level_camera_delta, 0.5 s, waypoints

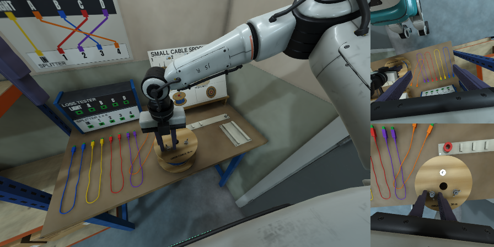R -65 400 266, 0 100 0, 99 0 17, 34. L -307 113 154, 0 100 0, -96 0 -28, 128. Base. Camera 517, 0 72 70, 100 0 0

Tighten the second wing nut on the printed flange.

R500500500500367500500 L500500500 B500500500
